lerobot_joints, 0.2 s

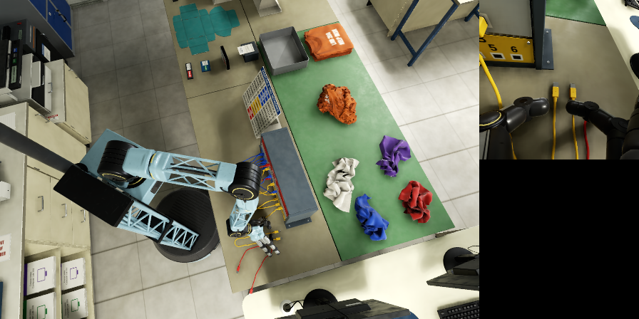R joints 70 85 -15 106 -19 -60 92, 180 -642 53, 33 -63 -70, -79 -59 16, 24, tips 0 -27 158, 30 125 157, 0 20 160, -30 122 159. Torso joints 852. Camera -26 -639 1659, 30 22 -93, 48 -88 -5
{"j1.pos": 70.2, "j2.pos": 85.3, "j3.pos": -15.2, "j4.pos": 106.4, "j5.pos": -19.5, "j6.pos": -60.4, "j7.pos": 91.5, "grip.pos": 16, "thumb_x.pos": 0.0, "thumb_y.pos": -26.8, "thumb_z.pos": 158.1, "index_x.pos": 30.3, "index_y.pos": 125.2, "index_z.pos": 156.6, "middle_x.pos": 0.0, "middle_y.pos": 20.3, "middle_z.pos": 160.4, "ring_x.pos": -30.3, "ring_y.pos": 122.0, "ring_z.pos": 159.5, "t1.pos": 852.3}

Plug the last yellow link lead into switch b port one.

{"j1.pos": 70.2, "j2.pos": 85.3, "j3.pos": -15.2, "j4.pos": 106.4, "j5.pos": -19.5, "j6.pos": -60.5, "j7.pos": 91.5, "grip.pos": 13, "thumb_x.pos": 0.0, "thumb_y.pos": -23.4, "thumb_z.pos": 157.8, "index_x.pos": 30.3, "index_y.pos": 125.1, "index_z.pos": 156.7, "middle_x.pos": 0.0, "middle_y.pos": 18.2, "middle_z.pos": 159.4, "ring_x.pos": -30.3, "ring_y.pos": 124.5, "ring_z.pos": 157.1, "t1.pos": 852.3}
